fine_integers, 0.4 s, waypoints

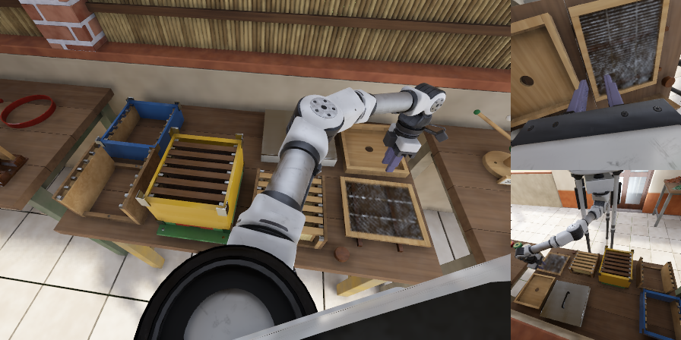R 557 -547 120, -19 8 -98, -91 37 21, 31. Base. Head -15 54. Camera 240 -19 709, 56 -15 -81, -26 -97 0
55712,-54720,11998,16800,-25028,-2607,3051,0,0,0,-2587,9512

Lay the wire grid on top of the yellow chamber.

55720,-55029,2416,16800,-25028,-2605,3051,7,15,4,-2579,9502
